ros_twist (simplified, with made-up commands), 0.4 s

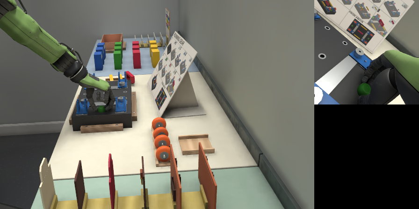R 235 -561 74, 1 -1 -100, 57 -82 2, 25, tips 14 26 125, 24 66 125, 6 66 126, -11 43 56. Base. Camera -748 -1173 566, 85 34 -39, 36 -93 -3

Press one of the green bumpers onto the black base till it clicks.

twist: {linear: {x: 0.000, y: 0.002, z: 0.000}, angular: {x: 0.00, y: 0.00, z: 0.00}}
gripper: {position: 0.036}
thumb: {thumb_x: 0.002, thumb_y: -0.007, thumb_z: -0.002}
index: {index_x: 0.000, index_y: 0.011, index_z: 0.000}
middle: {middle_x: 0.000, middle_y: 0.015, middle_z: -0.003}
ring: {ring_x: 0.003, ring_y: -0.004, ring_z: 0.017}
cmd_vel: {linear: {x: 0.000, y: 0.000}, angular: {z: 0.000}}
